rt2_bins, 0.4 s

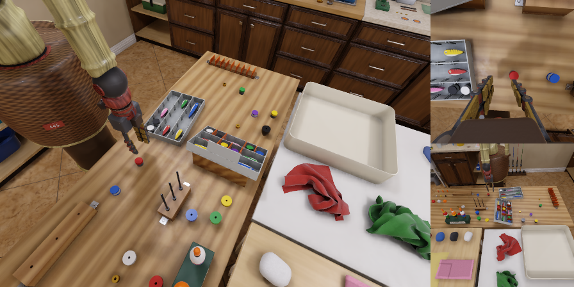R 370 254 84, -1 1 -100, 70 -72 -1, 45. Base. Camera 880 291 707, -52 29 -81, 43 90 5

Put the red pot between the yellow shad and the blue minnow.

0 145 116 116 128 128 128 168 128 128 128
